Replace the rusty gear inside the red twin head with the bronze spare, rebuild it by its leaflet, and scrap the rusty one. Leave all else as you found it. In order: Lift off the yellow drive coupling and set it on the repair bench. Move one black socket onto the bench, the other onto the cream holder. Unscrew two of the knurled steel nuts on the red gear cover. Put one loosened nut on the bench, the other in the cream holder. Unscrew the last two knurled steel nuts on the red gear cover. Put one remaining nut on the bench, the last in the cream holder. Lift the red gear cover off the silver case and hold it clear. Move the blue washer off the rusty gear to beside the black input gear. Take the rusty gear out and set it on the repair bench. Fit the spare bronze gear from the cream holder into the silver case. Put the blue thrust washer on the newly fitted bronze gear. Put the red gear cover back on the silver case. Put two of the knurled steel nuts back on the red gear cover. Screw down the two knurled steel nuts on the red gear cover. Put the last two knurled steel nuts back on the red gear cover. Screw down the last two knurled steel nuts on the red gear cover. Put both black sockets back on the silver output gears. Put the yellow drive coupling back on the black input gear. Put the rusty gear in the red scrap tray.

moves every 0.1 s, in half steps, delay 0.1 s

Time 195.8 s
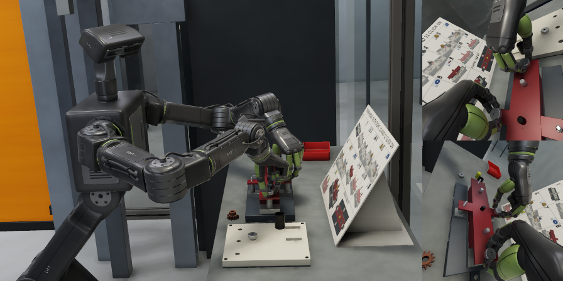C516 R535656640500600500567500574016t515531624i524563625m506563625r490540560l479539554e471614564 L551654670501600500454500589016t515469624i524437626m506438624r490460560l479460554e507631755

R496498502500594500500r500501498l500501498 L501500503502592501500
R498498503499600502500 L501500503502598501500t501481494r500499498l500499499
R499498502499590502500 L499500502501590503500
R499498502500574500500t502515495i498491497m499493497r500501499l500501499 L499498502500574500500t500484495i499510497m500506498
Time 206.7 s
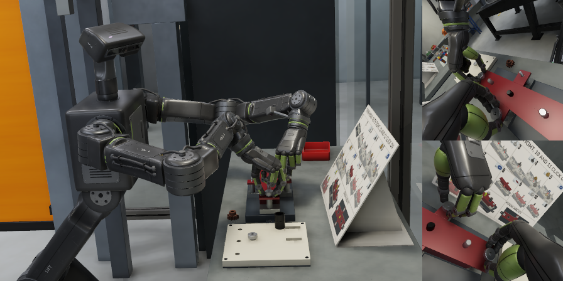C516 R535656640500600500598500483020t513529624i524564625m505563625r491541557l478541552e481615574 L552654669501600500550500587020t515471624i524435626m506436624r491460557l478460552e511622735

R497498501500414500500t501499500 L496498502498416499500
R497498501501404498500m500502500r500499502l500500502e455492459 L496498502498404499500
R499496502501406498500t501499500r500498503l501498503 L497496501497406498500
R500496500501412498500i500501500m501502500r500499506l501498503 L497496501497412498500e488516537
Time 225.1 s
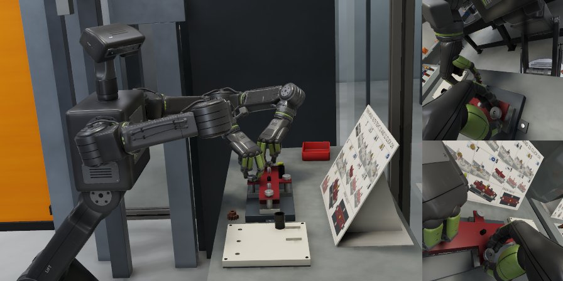C516 R525655672500600500578500438024t515527625i524567626m505565625r490543556l478542551e498594613 L542654701500600501566500575023t515471624i525432626m506433626r490457556l478458550e506620764

R497498498500406500500r500499502l500500503 L497496498498404499500m500500499
R497498498500402500500m501501500r500498506l501498505 L497496498497402498500
R499496497501402498500i500499500r500498504l501497506e463510414 L497496498497402498500
R499498497503404499500r500499506l500499503 L497496498498404499500i499500500m500499500r500502503l500502503
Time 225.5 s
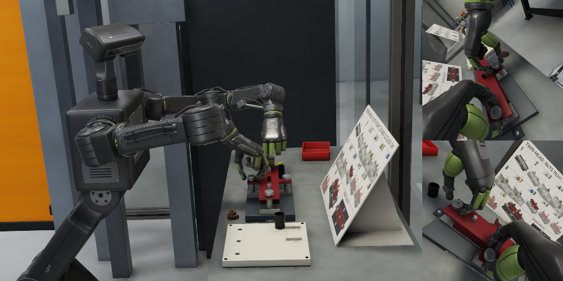C516 R525655672500600499600500504027t515526625i524569626m506567625r490542558l478541554e493594595 L542654702500600501501499600025t516473624i525431626m506433625r490457556l478458550e497621780

R499498497502410501500r500499505l500500502 L497496498498410499500t500501500i499501500r500503504l500501503
R499498497503416499500l500500502 L497496498498414499500r500502506l501502506e491502511
R501496498503420499500 L498496499498420499500r500500504l501501503
R500496500501426498500r500500501 L498496499499426497500r500500503
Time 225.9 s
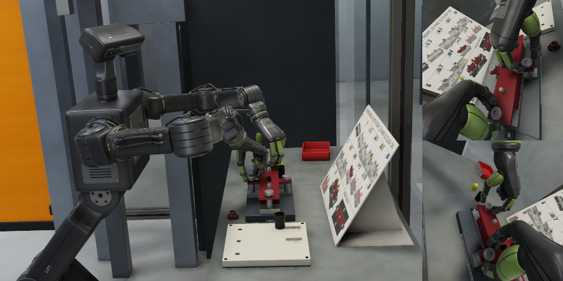C516 R525656672500600499575501567027t515526625i524568626m506568625r490540565l478540558e486597582 L542654702500600501437499578026t515473624i524432626m506432625r490460560l478460554e492620787

R500498500501430498500t500506500i500493500m500496501l501499501 L498496499501428498500t500496501i500505500m500504501r500500504l500501504
R500498500502434501500 L498496496500434500500
R500498500502446501500t499506499i500493499m500495500 L498498496500446500500t500496500i500506500m500504500
R498498499500470500500t500503499i499496499m500499499 L498498499500470500500t500500499i500505500m500506500
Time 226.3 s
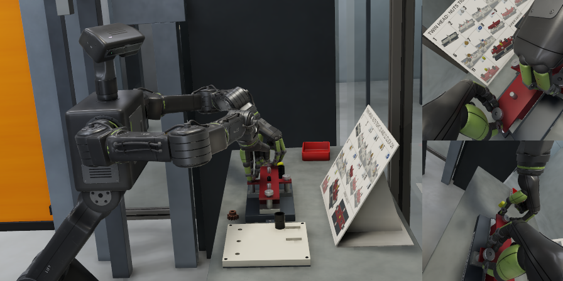C516 R525655672500600500530500595020t516529625i524564626m506565626r490540566l479539559e486602581 L542653702500600500406500535022t515472625i524435626m506435626r490460565l478461559e496620783

R498498499498496499500t500510497i498494498m500496498r500500499l500500499 L497498501500496500500t501492498i499503499m500503499l501500499
R498498499500526500500t501517495i498490497m499493497r500500497l500500497e493478493 L497498501500526500500t502484496i499506498m500505498r500500497l501499498
R498498499501550498500t501521493i498488496m499491496l501500497 L497498501502552501500t503477493i498509496m500506496l501499497
R498498499501564498500r500500497 L498498499500564500500m500507496r500500497
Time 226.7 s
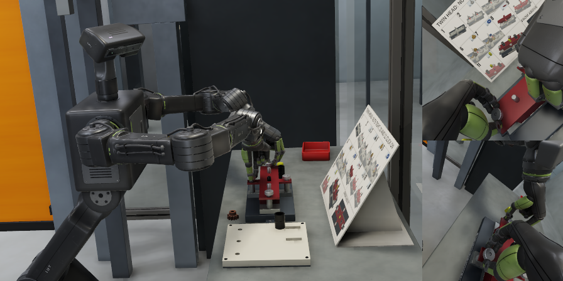C516 R525655672499600500526500597017t515531624i524563626m506563625r490540565l479539558e486603581 L542654702500600500405500530017t515471624i524437626m506439625r490460565l479461559e496621782

R498498499500570500500t502516495i498490497m500494498r500500497l501501497e498474503 L500498500500570500500i498512496m500508496r500500497l501500498
R498498499500574500500t502515495i498491497 L500498500500574500500m500508497l500500498
R498498499500578500500t502517495i498490497r500500497l500500498 L500500500500578500500t501481494r500500497l500500498
R498498499502582501500t503519494i498489496m500492497r500500497l500500498 L498500499499582502500r500500497l500500498
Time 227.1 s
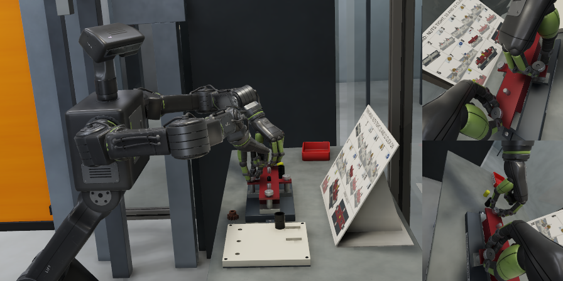C516 R525655672500600500570500571016t515531624i524562626m506562625r491540561l479540554e486596581 L542654702500600501433500574016t516469624i524436625m506439624r490460562l479460556e492621786

R498498499502590501500t503520493i498488496 L498500499499588502500
R498498499500596500500r499501498l500501498 L498500499502594501500r500499497l500499498
R497498501500598500500e536484583 L498500499502598501500
R498498499500598500500 L498500499500598500500
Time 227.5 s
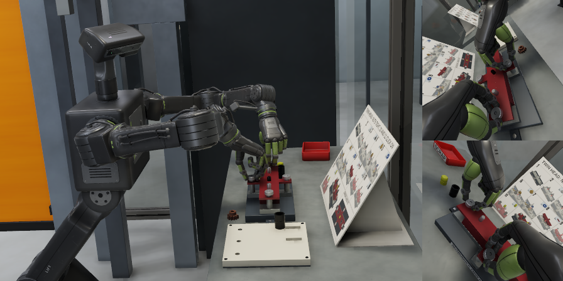C516 R525655672500600500599500513016t515531624i525562626m506562625r490540558l479540552e491594592 L542653701500600500492500600016t516468624i524436626m506439625r490460559l479460553e496623781

R498500499499598502500r500501499l500501499 L497500501500596500500r500499499l500499498
R498500499499594502500e521496585 L499498502500592500500
R497500501499580502500e508474575 L499498502502580501500
R497498501499560502500t502515496i498493498m500495498e502472556 L499498502503560499500t500487496i499509497m500506497
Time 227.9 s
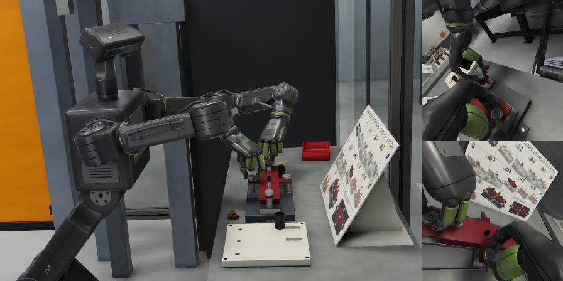C516 R525655672501600500583500444016t515531624i525561625m506562625r490541557l478541551e498593611 L542654701500600499560501580016t516468624i524436626m506438625r490458557l478459551e505622766

R498498499501534503500t501504499i499498499m500499499 L499498502501534498500t500496499i500503499m500502499l500500501
R497498498502506501500t500499500i500501500m500501500 L498498503501506498500t500502500i500499500m500499500
R497500498500476500500t500497500i500503500m500503500 L498498503503474499500t500504500i499497500m500497500
R498498499500448500500t500496500i500505500m500505500 L499500502503448499500t500505500i499496500m500497500e481504547
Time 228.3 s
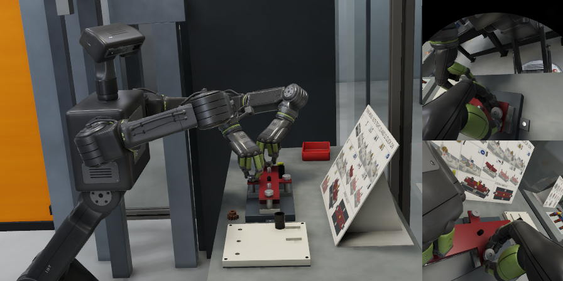C516 R525655672500600501566500425019t514529625i524563626m506563625r490541557l478541551e497589617 L542654701500600500578501562019t515470624i524434626m506436625r490458557l478459552e507621760

R498498499500426500500 L497500501501424498500m500498500
R497498498500410500500i500504500m500502500r500499501l500499501e480490425 L497498501499408497500
R497498498500404500500t501500500i500501500r500499504l501498503 L497498501499402497500
R498496499501404498500m500500501l500498505 L497498498499402497500
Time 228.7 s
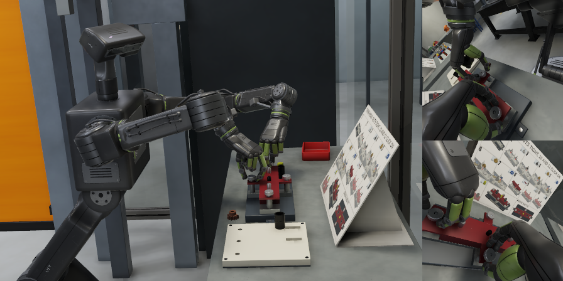C516 R525656672499600500594500466027t514526625i524568626m506567625r490541557l478541551e495587606 L542654702500600501539500592026t515473624i524431626m506433625r490458557l478459552e502622772

R499498497501402498500r500500506e466512413 L497496498499400497500
R499498497501404498500m500501500r500500505 L497496498498402499500i500501500r500501501l500501501
R499496497501412498500i499500500r500500504l501500502 L497496498497412498500m500499500r500501504l500500503
R498498499503420499500e476502460 L498496496498420496500l501502505
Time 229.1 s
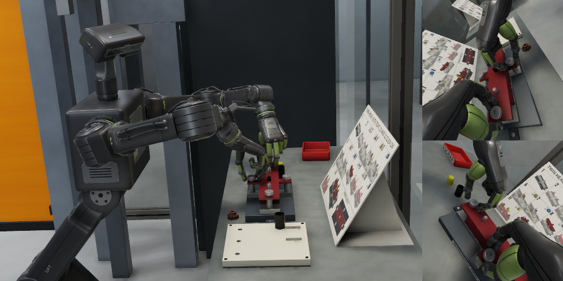C516 R525656672500600499593500538027t515526625i524568626m506567625r490540563l478539556e488589589 L542654702499600501467499594026t515474624i524431626m506433625r490458557l478459552e494621785

R501498498503426499500r500500501l500500502 L498496496499424497500r500501507l501500503e500504500
R501496498500430500500r500500501l500500502 L497496498500430500500
R500498500500434500500t500503500i500497500m500498500l500500502 L498498499500432500500t500498500i500504500m500503500r500500504l501501504
R500496500503436499500t500506500i500495500m500496500e509552494 L498496499498436499500t500496500i500506500m500505500r500500502
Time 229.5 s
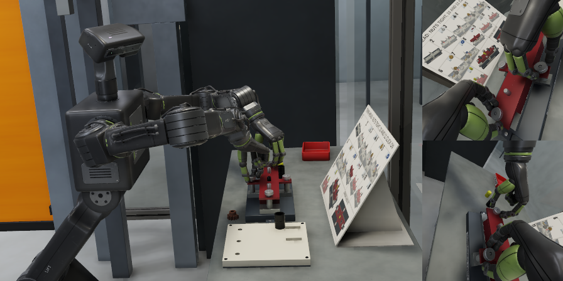C516 R525656671500600499557501582027t515526625i523568626m506568625r490540566l479539558e485591582 L542654702500600500421500561027t515474624i524432626m506432625r490460564l478459556e493621786

R498498499502440501500i500495500m500496500 L497496498498440499500t500496500i500506500m500505500
R498498499500458500500t500505500i500494500m500496500 L497496498500458500500t500501500i500505500m500505500
R498498499499480497500t500499499i500499499m500496500 L498498499502482501500t501495499i500503499m500502499
R498498499501512498500t500503499i500497499m500499500 L497498501502512501500t502487497i499506498m500504498r500500498l500500498
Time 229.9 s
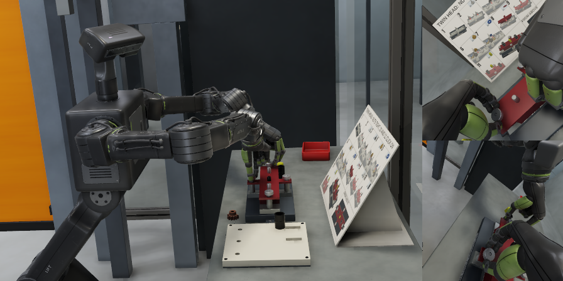C516 R525655672500600500519500598019t515530625i524564626m506564625r490540566l479539559e487600582 L542654702500600500403500524020t514473624i524437626m506438625r490460566l479461560e497622781

R498500499500540500500t500511497i499494498m500497499r500500499l500500499 L497498501500540500500t503479494i498509497m500506497r500500497l500500497
R498498499500558500500t501518495i499490497m500494497r500500497l501500497 L497498501500558500500i498510497m500506497l501500497
R498498499500566500500t502521493i498488496m500492496 L498498499500566500500t502480494i498512496m499508497r500500497l501500497
R497498501500570500500r500500497l501501497e499468509 L498500499500570500500i498513496r500500497
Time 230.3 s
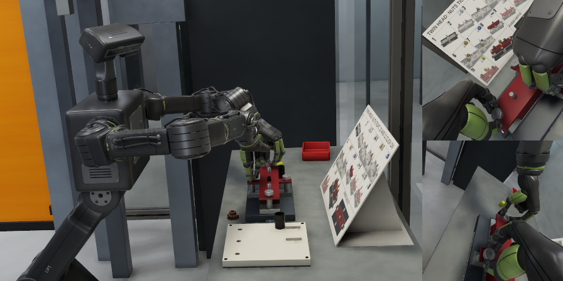C516 R525656672500600500542500591017t515531624i524563626m506563625r490540565l479539558e485595581 L542654702500600500411500546016t515470624i524437626m506439624r490460564l479461557e494622784

R497498501500572500500r500500497l501500498 L498500499499574502500r500500497l500500498
R498498499502576501500m499492497r500500497l500500498 L500500500499576502500r500500497l500500498
R498498499502582501500t504520494r500500497l500500498 L500500500500580500500
R497498501500590500500e530486560 L500500500500588500500r500499497l500499498
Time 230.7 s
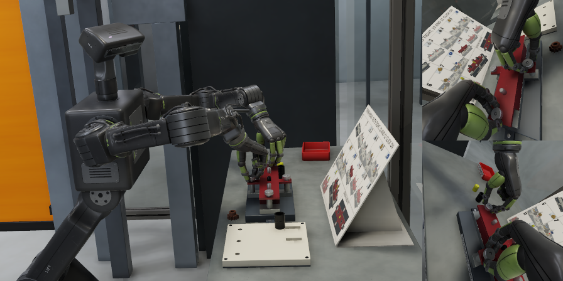C516 R525656671500600500587500549016t514532624i524563625m506562625r490540561l479539555e487590587 L542654702500600500455500590016t516469624i524437626m505440624r491460560l479461554e493623785

R499498502500596500500r500501497l500501498 L499500502502596501500
R499498502500598500500e533484588 L499500502502598501500
R500500500500598500500 L499500502502598501500t500482494i498514495r499499499l500499499
R498500499499598502500t504521493m500493497r499501498l500501499e526498589 L499500502500598500500
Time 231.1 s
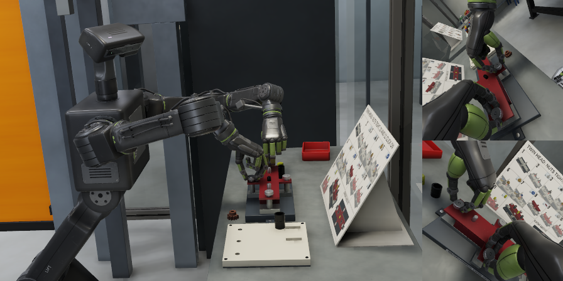C516 R525655672500600501598500480016t515531625i524562625m506562625r491541558l479540552e494587605 L542653701500600500525500597015t516469624i524437626m505440625r491459557l479460552e501623773

R498500499501590503500 L499500502502590501500
R498500499499576502500 L499500502503574499500r500499499l500499499
R498498499499552502500i498490497r500502499l500501499 L499500502503552499500
R498500499500526500500 L499498502503526499500
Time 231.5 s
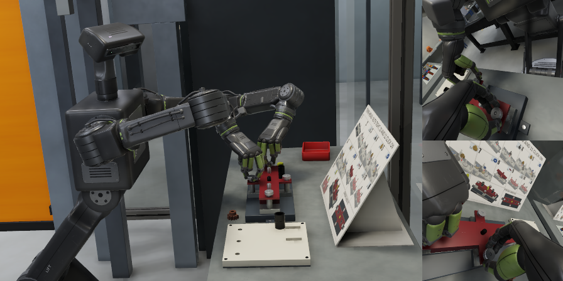C516 R525655672500600500572500431016t515531625i524562625m506561624r490541556l478541551e497588616 L542654701500600499573501569015t514468624i525437626m505439625r490459557l478459551e507622761

R498500499
hold
hold
Rt502512496i499494498m500496498 L499498504503500499500t501490497i498508498m501505498r500499500
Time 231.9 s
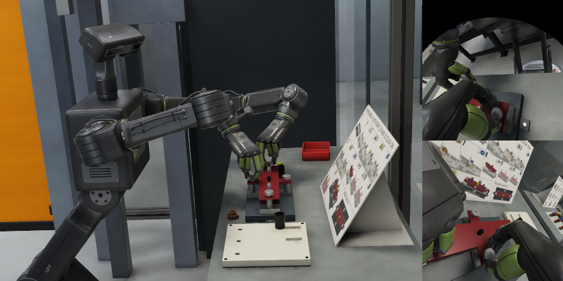C516 R525655672501600500564499423016t515531625i524562625m506562625r490543556l478542551e498589618 L542654701500600499580501560015t514468624i525437626m505439625r490458556l478458551e508621758

R498498499499498502500t500501500i500499500m500499500 L499500504503498499500t500499500i500501500m500501500r500499500e502484504
R498498499500478500500t500498500i500502500m500502500e495492485 L499500504503476499500t500502500i500498500m500498500r500501500e494484527
R498500499500452500500t500497500i500504500m500504500 L499500504502450497500t500504500i500496500m499496500r500501500
R498500499500426500500t500496500i500505500m500505500 L498500503502426497500t500505500i500496500m500496500
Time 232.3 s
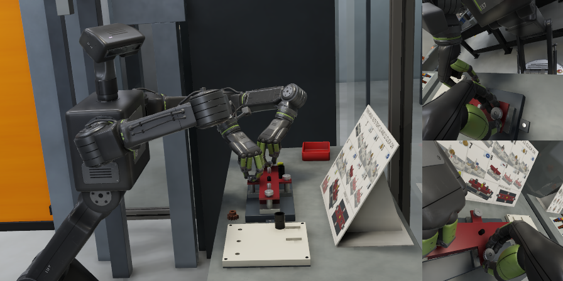C516 R525655672501600500572500431020t515528625i524564625m506563625r490543556l478542551e497588617 L542654701500600499573501569019t514470624i525434626m505436625r490458556l478458551e507619760

R498498499500410500500i500503500m500503500e481492423 L497500501501410498500t500503500
R497496498500404500500r500499501l500500501 L496498499500404500500
R497496498501402498500m500501500r500498504l500498504e471506409 L496498499500400500500i500499499r500500501l500501501
R498498496501402498500l500499503 L496496499501400498500t501501500i499500499m500499500r500502503
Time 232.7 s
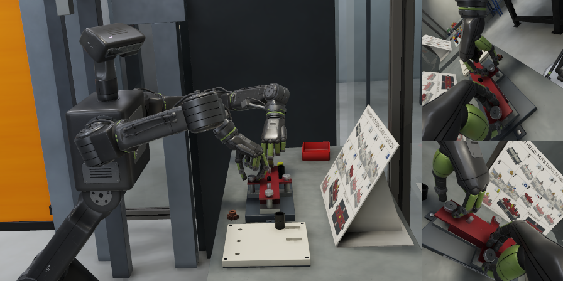C516 R525656672500600499600500491027t515525625i524567625m506567625r490542556l478542551e494587602 L542654702500600500514500599026t514473624i525431626m505433625r490458556l478458551e500621776

R499498497500404500500r500499506l500499504 L497496498499404497500i499501499m501499500r500501506l501502505
R499498497502412501500e470514440 L497498498499412497500r500501504l501501504
R498498499503418499500t500501500r500500504l501498504e474498459 L497498498498418499500r500500503l501502504e488500514
R500496500503424499500r500500502 L497496498498424499500r500500502l500501504
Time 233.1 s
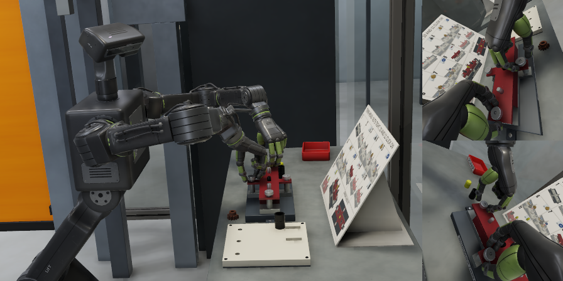C516 R525656671500600499582501557027t515525625i524567625m506567625r490541563l478540556e487590586 L542654702500600501447499585027t515474624i524432625m506433625r490460561l479460555e493619786

R501496498503430499500r500500502l501499503 L496496499498428499500r500500502l500500504
R501498498503434499500t500503500i499499500m500500501r500499502 L497496498500432500500m500502500r500500504
R501498498500436500500t500507500i499495500m500496501e509552494 L498498499500436500500t500496500i500504500m500505500
R500498500500438500500 L498498499501440498500m500505500
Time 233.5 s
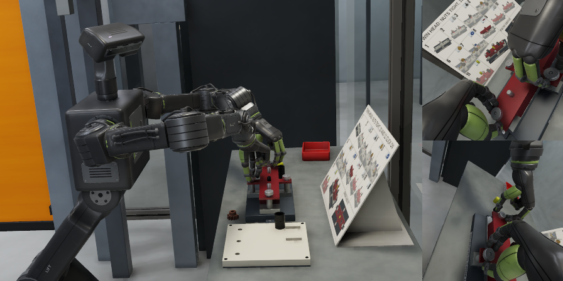C516 R525656672500600500542500591025t515527625i524567625m506568625r490540566l479539559e485593581 L542654702500600500411500546026t515474624i524432625m506434625r490460565l479461559e494619785

R497498501501456498500t500505500i500497500m500494500 L498498499501456498500i500504500m500505500
R497498501501480498500t500504498m500499499 L497496498500480500500t500501500i500505500m500504500
R497498501500508500500t500512496i500495498m500497498r500501499l500500499 L497498498500510500500
R498498499500538500500t501518494i499491497m500494497r500500497l501500497 L498498499500538500500t501496500i499501500m500502499
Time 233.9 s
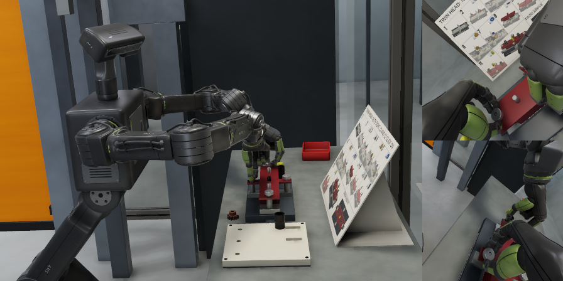C516 R525656672500600501518499598019t515530625i524565626m506563625r490540566l479539559e487601582 L542654702500600500403500523020t514473624i524437626m506439626r490460566l479461560e497620781

R497498501500556500500t501516495i499493498 L497500501502556501500t502488498i499502499m500504498r500500498l500500498
R497498501500564500500r500500497l501501497 L496500499502564501500t502482495i499506498m500506497r500500497
R497498501500566500500i498493498r500500497l501500497e500470512 L497498498499566502500t501483494i499508497m500508496l501500497
R497498501500572500500t503517495i498492498m500494498r500500497e508500513 L498500499499572502500t501482495i499511497m499510496r500500497
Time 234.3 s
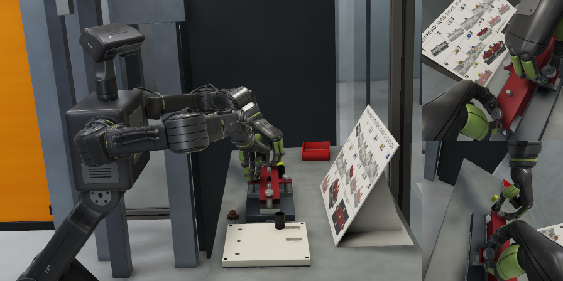C516 R525656671500600500562500579017t514532624i524564625m506563625r490540562l479539555e485592582 L542654702500600501425500566016t515469624i524436626m506439625r490460564l479461557e493620786

R497498501500580500500t503520493i498491497m500493497r500500497l500500498 L498500499499580502500t502482494i498512496m499511495r500500497l501499498
R498498499500586500500t504521493m500492497r500500497l500500498 L497498498500586500500m499510496r500500497l500500498
R499498502500592500500i499490497l500501498 L497500501500592500500t502481494r500500497l500500498
R499498502500598500500r500501498e536486576 L497500501500596500500r500500497l500500498
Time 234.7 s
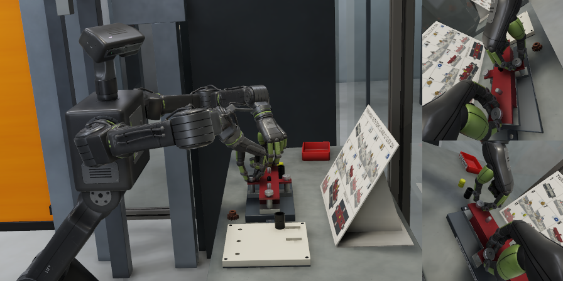C516 R525656671500600500594500535016t514532624i524564625m507562625r491540559l479539553e488592586 L542654701500600501470500595015t514469624i524437625m505441625r491460561l479460555e493621785

R500498500500598500500m499493497l500501499 L497500501500596500500
R500498500499598502500e532494590 L497500501502598501500r499499498l500499498
R500498500499598502500i498492497r499501499l500501499 L499500502502598501500
R498498499497592501500 L499498502500590500500
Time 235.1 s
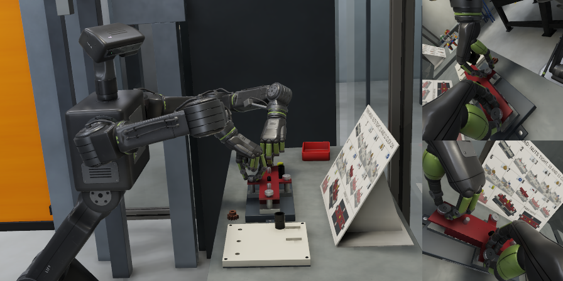C516 R525656672500600501593501463016t514531624i524562625m506562624r491541557l479540552e495590603 L542654701500600500542500591015t514469624i524437625m505440625r490460558l479460553e501622773

R498500499497576501500e511496567 L499498502500574500500r500499499l500499499
R498500499499554502500t503512497i499495499m500496499e502478549 L498498503502552501500t501490497i499507498m501505498
R498498499499528502500t500501500i500499500m500499500 L498498503503526499500t500499500i500501500m500501500r500500501l500501500
R498498499499498502500t500498500i500502500m500502500 L498498503503496499500t500502500i500498500m500499500r500501501l500501501
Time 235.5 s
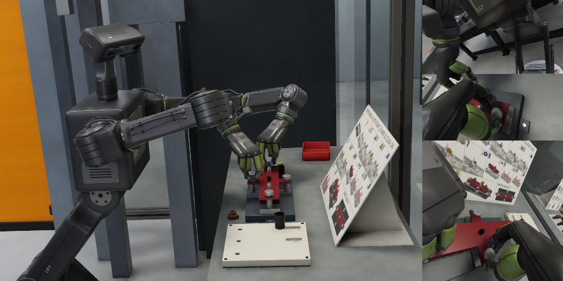C516 R525656672501600501565500424017t513531625i524563625m506562625r490541557l479541551e498589618 L542654701499600499580501560016t514469624i524436625m505439625r490459557l478458552e508620759

R498500499499468502500t500496500i500504500m500504500 L498500503501466498500t500504500i500496500m499497500
R498498499500442500500i500504500m500505500 L498500503501440498500t501504500i500496500m500497500e478510555
R497498498498420499500i500502500m500503500 L499498502501418498500i500497500m500498499
R497498498498408499500m500501500e479492419 L498498499501406498500i500499500m500499499
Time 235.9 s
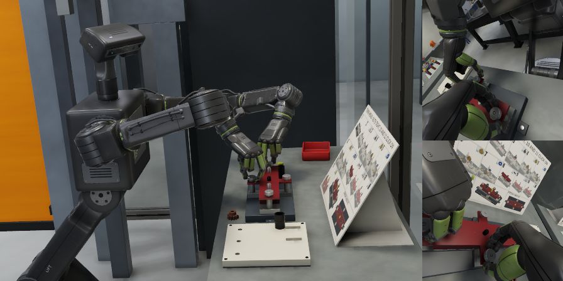C516 R525656672500600500585500447025t513527625i524567625m506566625r490541557l479541551e497588613 L542654702500600500558500582025t514473624i524432626m505435626r490460558l478460553e506621765

R498498496500404500500t501499500r500500503l500499504 L497498498499402497500i500501500
R498498496500402500500i500501500r500499504l500499503e468508410 L497496498499400497500i500501500e456492571
R498498496500402500500m500501500r500499507l500498506 L497496498499400497500
R498496496501408498500t501500500 L497494498497406498500
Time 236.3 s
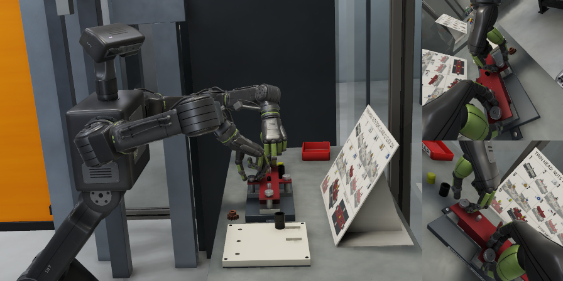C516 R525656672500600499598500517026t514526625i524567625m506567625r490541560l478540554e491587596 L542654702500600502488498599026t514474624i524432626m505434625r490460558l478460553e497622781

R499498497503414499500r500500504l501499504e471508445 L497496498497414498500m500498500
R501500498502422501500r500500502 L497496498499420497500m501498500r500500503l500500502e492504509
R501498498500428500500r500500502 L497496498499426497500r500500504l500500503
R500498500500432500500l500500501 L498498499498432499500r500501504l501501503
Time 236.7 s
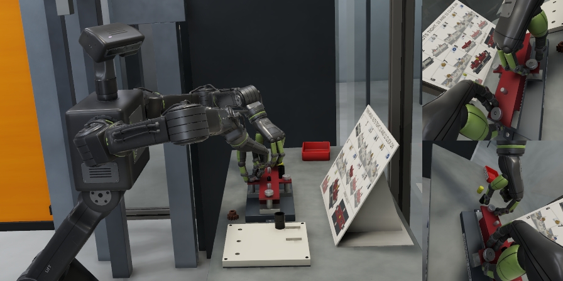C516 R525656671500600499569500573027t515526625i524568625m506568625r490540565l479539559e485589584 L542654702500600501431500572026t514474624i524432626m505433625r490460560l478460554e492620787

R500498500503434499500t500506500i500496501m501496501 L498496499498434499500t501495500i500506500m501504500r500500506l501501505
R501498498503438499500 L497496498500436500500
R499498497500444500500t500506500i500495500m500495500 L497498498500444500500i500506500m500505500r500499503
R497498501500464500500t500502499i499498499 L497498498500466500500t500501500i500501499m500505500
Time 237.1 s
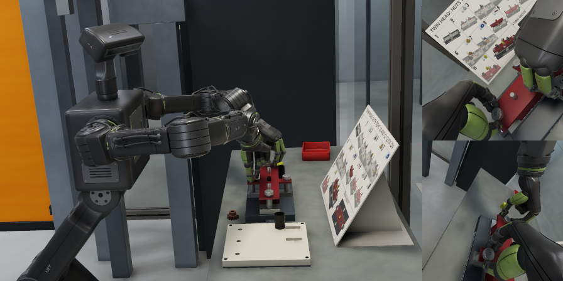C516 R526656672500600500527500596020t515530625i524565626m507564626r490540566l479539560e486596581 L542654702500600500405500531020t514471624i524436626m506436625r490460566l479461559e495621783

R497498501500490500500t501508497i499494498m500497498r500500499l500501499 L498498499500490500500t502495499i499504499m500501500
R497498501500520500500t501516495i498491498m500495498r500500497l501500497 L498498499502522501500t503487496i499507498m500503498r500500497l500500498
R498498499500546500500m500495498l501501497 L497498501502548501500t503479493i498510497m499506496
R498496499501560498500r500500497 L497498501500560500500t503479493r500500497l501500497
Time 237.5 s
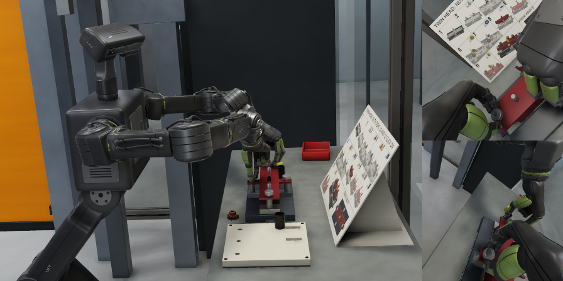C516 R525656672499600500528500596017t515531624i524563626m506562625r490540564l479539558e486599582 L542654702500600500406500534017t515471624i524438626m506439624r490460565l479461558e496621781

R497498501501564498500r500500497l501500498 L498498499500564500500t502480494i498511497m500506498r500500497
R497498501500568500500l500500498e501476513 L498498499500568500500i498513496r500500497l501499498
R498498499499572502500r500500497l500500498 L498500499499572502500r500500497l500500498
R498498499500576500500t503516495i499492497m500494498l500500498 L498500499499576502500t502482494r500500497l500500498
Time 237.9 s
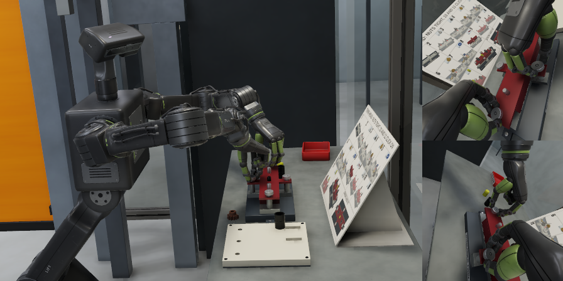C516 R525656671500600500575500566017t514531624i524563626m506562625r490540561l479540555e485590583 L542654702500600500439500579016t515469624i524437626m506439624r490460561l479460555e492622786

R498498499500584500500t504518494i499491497m499493497r500501497l500501498 L498500499500582500500
R498498499502592501500t504520493i499490496l500501498e529482565 L498500499500590500500r500499497l500499498
R499498502500596500500r500501498l500501498 L498500499502596501500
R499498502500598500500r500501498 L497500501500598500500
